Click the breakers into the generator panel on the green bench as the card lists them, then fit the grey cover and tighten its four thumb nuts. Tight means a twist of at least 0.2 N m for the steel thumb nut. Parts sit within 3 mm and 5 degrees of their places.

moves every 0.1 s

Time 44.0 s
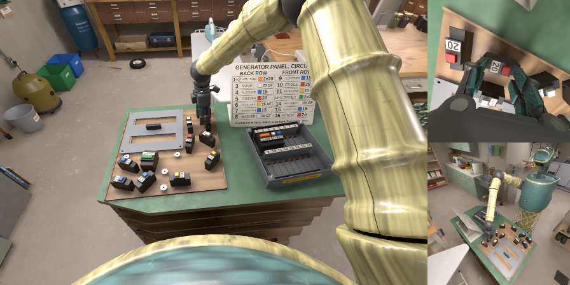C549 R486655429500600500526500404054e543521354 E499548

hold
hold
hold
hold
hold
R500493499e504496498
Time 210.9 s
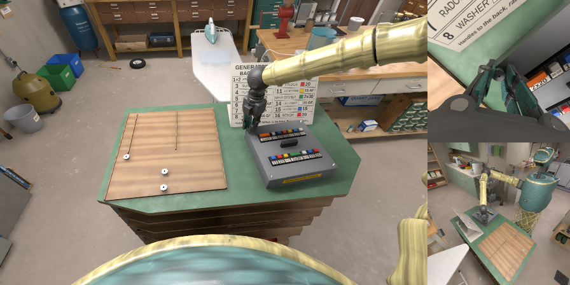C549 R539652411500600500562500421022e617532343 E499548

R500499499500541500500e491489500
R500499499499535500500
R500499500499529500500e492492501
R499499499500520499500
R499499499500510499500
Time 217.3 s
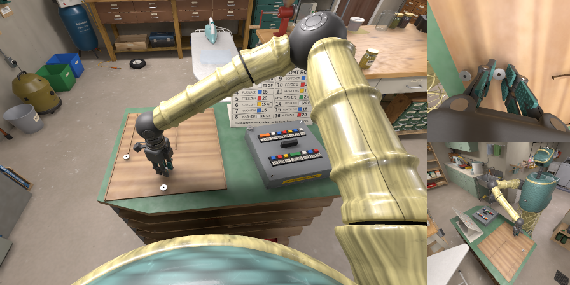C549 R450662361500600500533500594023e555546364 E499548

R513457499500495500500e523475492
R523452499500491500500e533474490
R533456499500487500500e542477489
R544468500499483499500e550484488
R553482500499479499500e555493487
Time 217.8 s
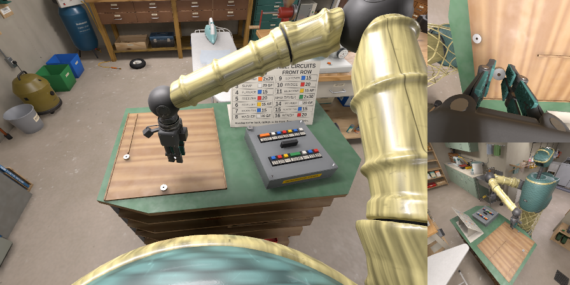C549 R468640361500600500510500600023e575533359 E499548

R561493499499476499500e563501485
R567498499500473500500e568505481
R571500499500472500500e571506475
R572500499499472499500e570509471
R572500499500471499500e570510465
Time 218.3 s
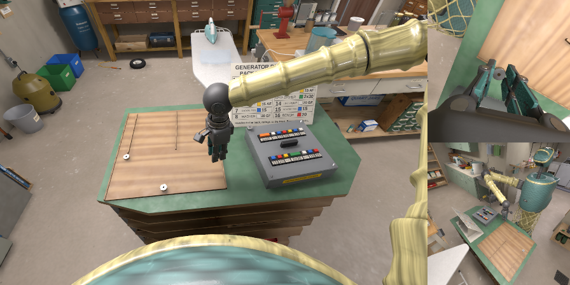C549 R505639361499600500459500591023e613536347 E499548

R572501499500471499500e567510460
R572501498500471499500e564514456
R572500498500471499500e562515451
R572500499500471499500e558516447
R572501500500471499500e554520444
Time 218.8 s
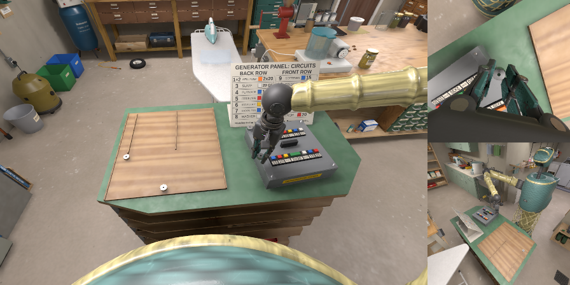C549 R545639361499600500417499556023e649544321 E499548

R571502499500471499500e549522442
R572503499500471499500e545523439
R571505499500472499500e539526440
R571507499500472498500e533528442
R568509500500473498500e528528444
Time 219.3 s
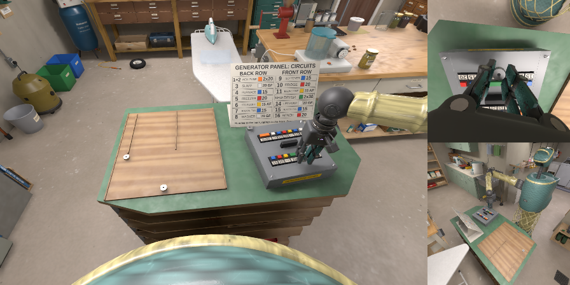C549 R585641361499600500400499506023e673558287 E499548

R563510500500475499500
R555509500500477499500
R546508500500481499500
R535508500500486498500
R526506500500490498500
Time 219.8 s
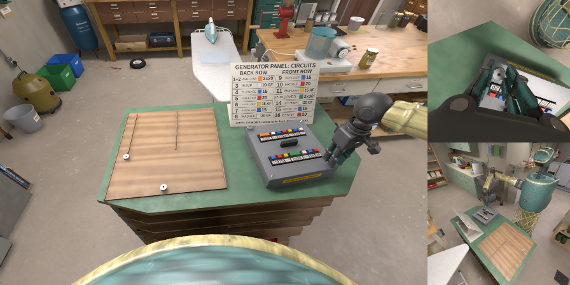C549 R610646361500600500404500471023e681569266 E499548

R516503500500493499500
R508501500500496500500
R503500500
hold
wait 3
R498500500
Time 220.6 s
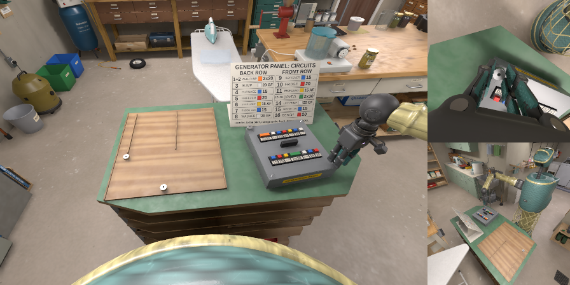C549 R614646361500600500406500466023e682571263 E499548

hold
hold
R499499499
hold
hold
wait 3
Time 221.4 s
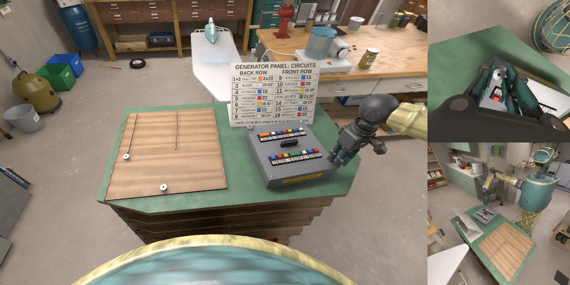C549 R614646360500600500406500466023e682570263 E499548

R502501503
R504503506
R502504504
R500504501
R500504500
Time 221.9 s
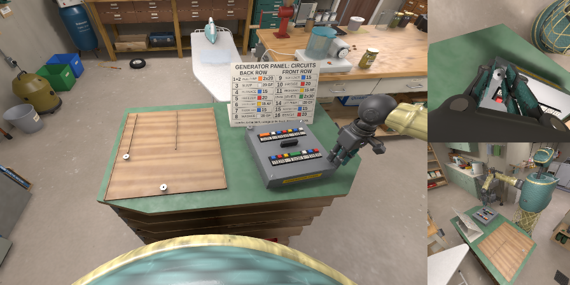C549 R615648362500600500406500466023e682570264 E499548

R500503500
R499503500
R499503500
R499502500
hold
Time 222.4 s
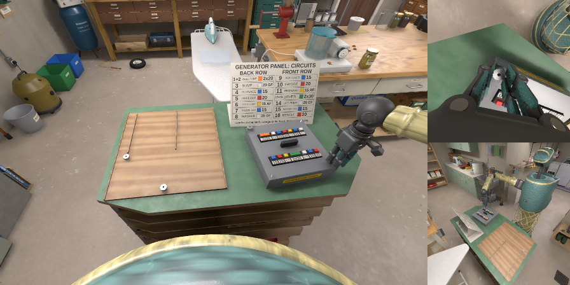C549 R615650362500600500406500466023e682570264 E499548

hold
R499500500
R499501500
R499503500
R499504500500504500500
R500504500500521500500
R500504500500540500500
R499504500500549500500
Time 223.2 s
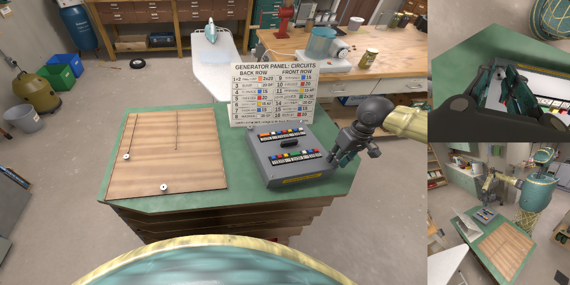C549 R615650362500600500400500496023e682570265 E499548

R499504500500550500500
R499504500500550500500
R499504500500550500500
R499504500500551501500e500503500
R498504500500551501500e501506499
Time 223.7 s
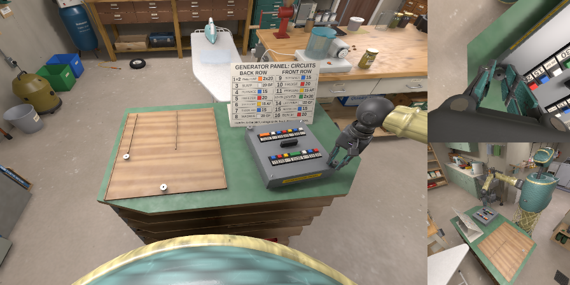C549 R615651362500600500439500579023e682570265 E499548

R498504500500550500500e500502500
R498504500500550500500
R498504501500551500500
R498504501500550500500
R498504501501550500500
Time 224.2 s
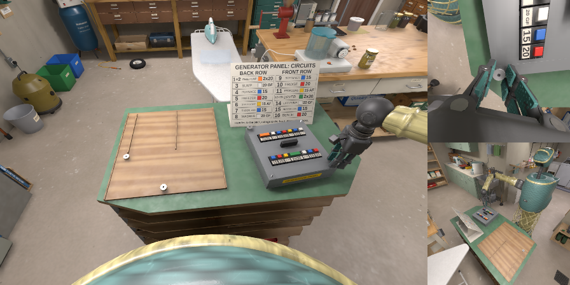C549 R615651362501600500529500596023e682570265 E499548

R499504501501551501500
R499504501500550501500
R499504501500550500500
R499503502500550500500
R499503502500551501500e500503501
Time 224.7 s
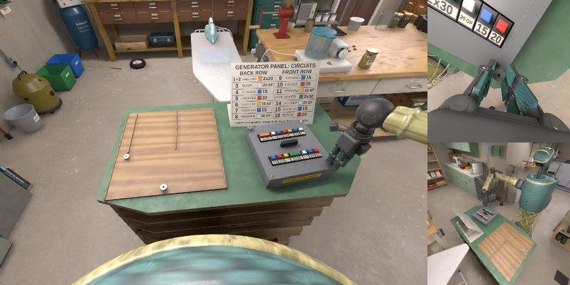C549 R615651362501600500595500532023e682570265 E499548

R499503502500551501500
R499503501500550501500
R499503502500550500500
R499503502500551500500
R499503502501551501500
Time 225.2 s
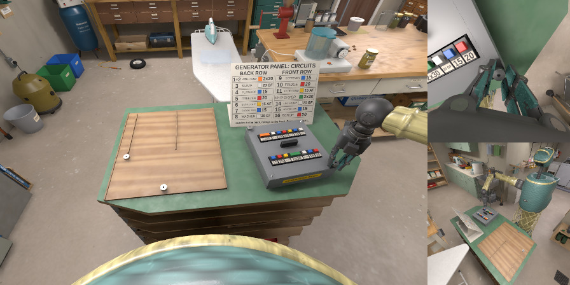C549 R615651362501600500586499449023e682570265 E499548

R499503501501550501500
R500503501500550501500
R499503501500550501500e501504499
R499503501500551500500
R499503501500551500500
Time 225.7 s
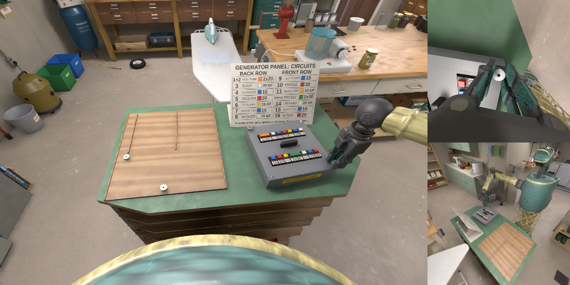C549 R615651362500600500498500400022e682571265 E499548

R499503501500550500500
R499503501500537500500
R499503501501517500500
hold
hold
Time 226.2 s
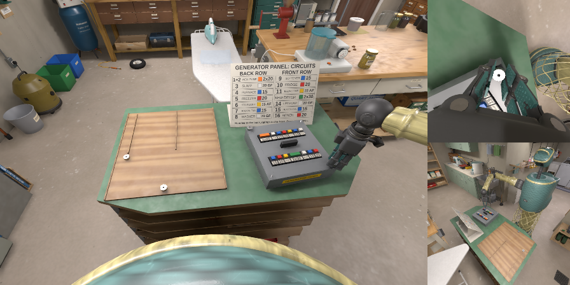C549 R615651362500600500448500415022e682571265 E499548

R499500500500500500500
hold
hold
hold
R499499500
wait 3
R499501500500479500510
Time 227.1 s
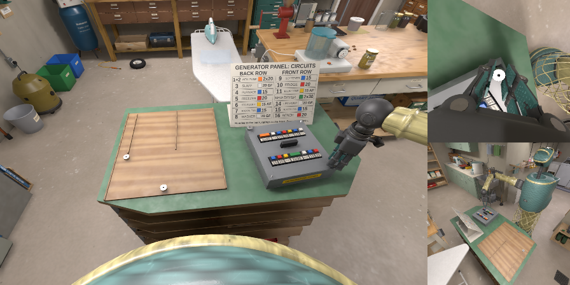C549 R615651362500600500448500415022e682571264 E499548

R499502500500458500500
R500502500500451500500
R500500500500450500500
R500499500500451500500
R499499500500451500500
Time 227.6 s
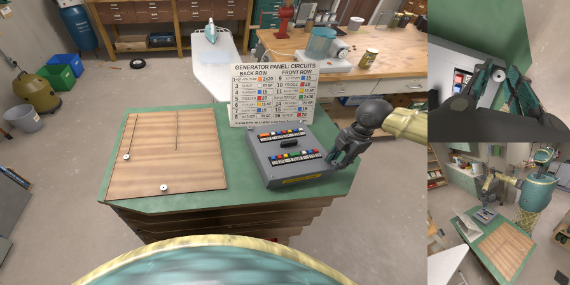C549 R615652362500600500533500406033e682571264 E499548

R499499500501451500500
R500499499501450500500
R500500499500450499500
R499500499500450499500e500502501
R499499500500451500500
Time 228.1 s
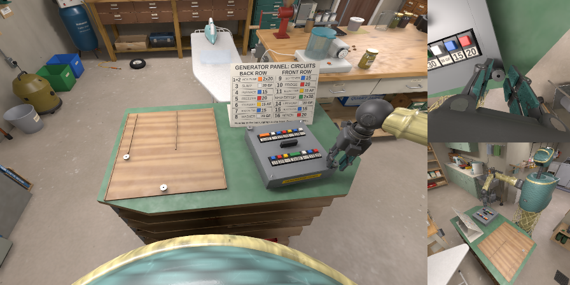C549 R615652362500600500596500473033e682571264 E499548

R500500500500451500500
R500499500500450500500
R499499500500451499500
R499500500500451499500
R499500500500450500500
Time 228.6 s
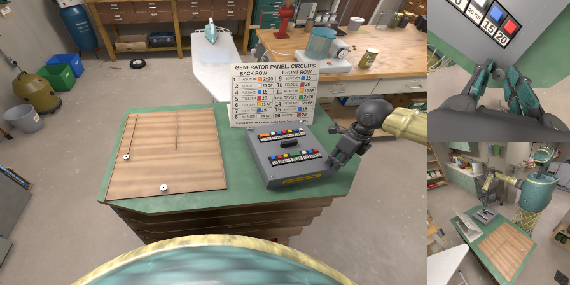C549 R615652362500600500578500562033e682570264 E499548

R499499500500451500500
R499499499501451500500e500505499
R499500499501450500500
R500500499500450500500
R500499501500451500500
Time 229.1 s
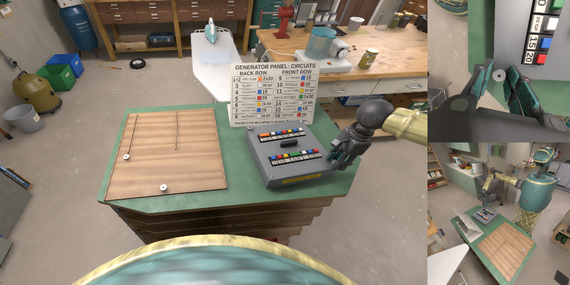C549 R615652362500600500494500600033e682571264 E499548

R499500501500451500500
R499500500500450499500
R499499499501450499500
R499499499501451500500
R499500500500451500500
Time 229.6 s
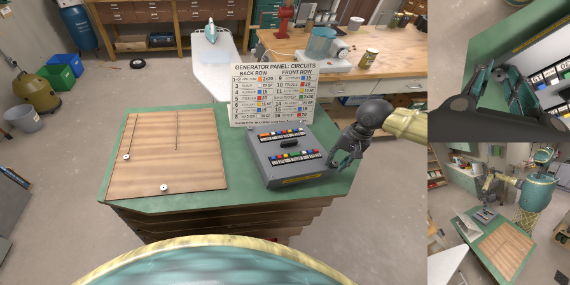C549 R615652362500600500416500554033e682571264 E499548

R500500500500450500500
R500499500500451500500
R499499500500451500500e500503501
R499499500500464499500
R499500499500484500479
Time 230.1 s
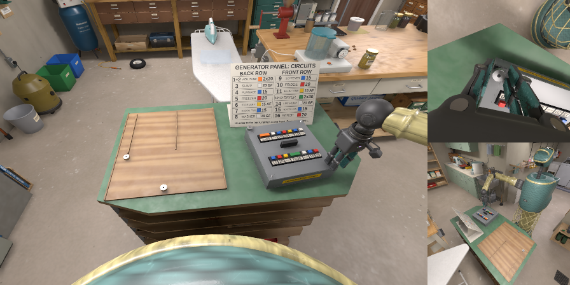C549 R615652362500600500405500470033e682571264 E499548

R499499500500509500500
R500500500500534500500
R500500500500547500500
R500500500500550500500
R500500500500550500500
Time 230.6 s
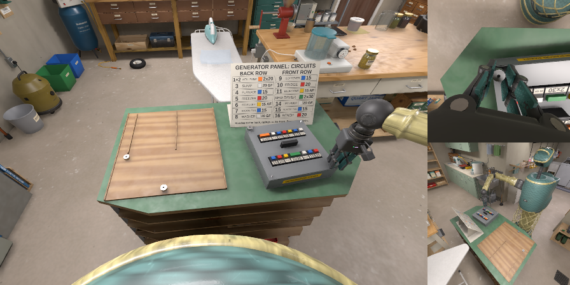C549 R615652362500600500404500528022e682571264 E499548

R500500500500550500500
R500500500500550500500
R500500500500549500500
R500499500500549500500
R500499500500550500500
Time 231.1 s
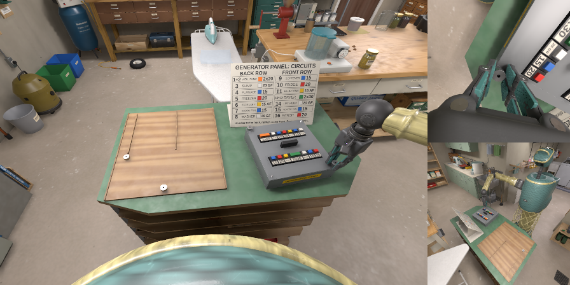C549 R615652362500600500467500594022e682570264 E499548

R500499500500550500500e501504499
R500499500500549501500
R500499500500549501500
R500499500500550500500
R500499500500550500500
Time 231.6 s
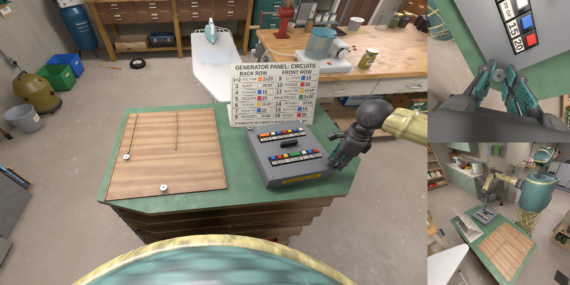C549 R615652362500600500558500581022e682571264 E499548

R500499500500549500500
R500499500499550500500
R500499500499550501500
R500499500500549501500
R500499500500549500500
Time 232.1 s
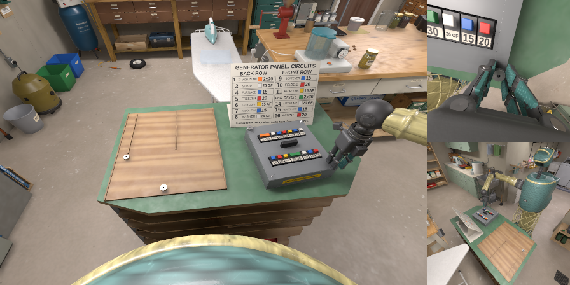C549 R615652362500600500600500500022e682571264 E499548

R500499500500550500500
R500499500500550501500
R500499500500550501500e501505498
R500499500500550500500
R500499500500549500500
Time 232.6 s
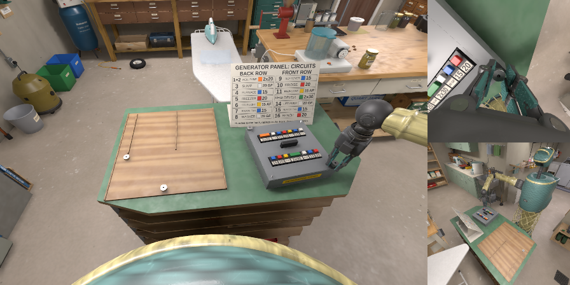C549 R615652362500600500558500418022e682572264 E499548

R500499500500549501500
R500499500500549501500
R500499500500550500500
R500499500500550500500
R500499500500543500500
